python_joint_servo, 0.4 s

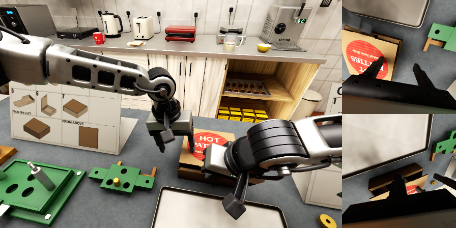R joints 98 42 -108 133 -115 62 -77, 358 -68 61, 29 27 -92, 4 95 30, 0. L joints 105 22 -113 98 -75 60 -116, 433 22 67, 1 -20 -98, 9 98 -20, 80. Torso joints 401. Base. Camera 126 9 428, 79 8 -61, 10 -99 0
right.servo_j([1.711, 0.725, -1.893, 2.328, -2.001, 1.076, -1.338])
right.gripper.move(0.000)
left.servo_j([1.830, 0.388, -1.971, 1.716, -1.300, 1.052, -2.017])
left.gripper.move(0.080)
torso.move(0.401)
base.move(0.000, 0.000, 0.000)

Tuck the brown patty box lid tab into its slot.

right.servo_j([1.712, 0.727, -1.893, 2.324, -2.003, 1.076, -1.341])
left.servo_j([1.829, 0.382, -1.975, 1.714, -1.302, 1.055, -2.015])
